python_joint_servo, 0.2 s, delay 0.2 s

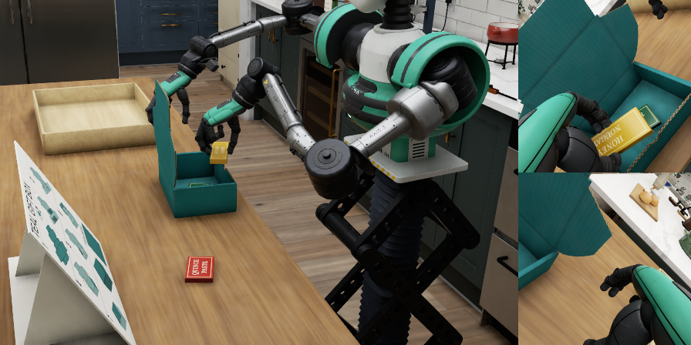R joints 26 94 -32 111 81 -42 14, 470 -400 974, 2 0 -100, 98 18 2, 69, tips 15 5 124, 24 89 125, 6 89 125, -10 40 66, -22 39 60. L joints 61 9 -68 109 28 -97 58, 410 -118 989, 0 0 -100, -94 35 0, 34, tips 16 -22 124, 23 -71 125, 7 -70 125, -10 -43 56, -22 -42 51. Torso joints 294. Base. Camera 821 1312 1552, -31 -87 -39, -94 33 2
right.servo_j([0.445, 1.644, -0.550, 1.945, 1.420, -0.729, 0.243])
right.gripper.move(0.069)
right.move_thumb(0.015, 0.005, 0.124)
right.move_index(0.024, 0.089, 0.125)
right.move_middle(0.006, 0.089, 0.125)
right.move_ring(-0.010, 0.040, 0.066)
right.move_little(-0.022, 0.039, 0.060)
left.servo_j([1.061, 0.149, -1.180, 1.911, 0.483, -1.687, 1.018])
left.gripper.move(0.034)
left.move_thumb(0.016, -0.022, 0.124)
left.move_index(0.023, -0.071, 0.125)
left.move_middle(0.007, -0.070, 0.125)
left.move_ring(-0.010, -0.043, 0.056)
left.move_little(-0.022, -0.042, 0.051)
torso.move(0.294)
base.move(0.000, 0.000, 0.000)

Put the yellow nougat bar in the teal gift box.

right.servo_j([0.445, 1.645, -0.550, 1.946, 1.420, -0.729, 0.244])
right.move_middle(0.006, 0.088, 0.125)
right.move_little(-0.021, 0.039, 0.060)
left.servo_j([1.064, 0.060, -1.213, 1.699, 0.445, -1.562, 0.982])
left.gripper.move(0.019)
left.move_thumb(0.019, -0.055, 0.113)
left.move_index(0.021, -0.054, 0.120)
left.move_middle(0.006, -0.054, 0.120)
left.move_ring(-0.010, -0.044, 0.055)
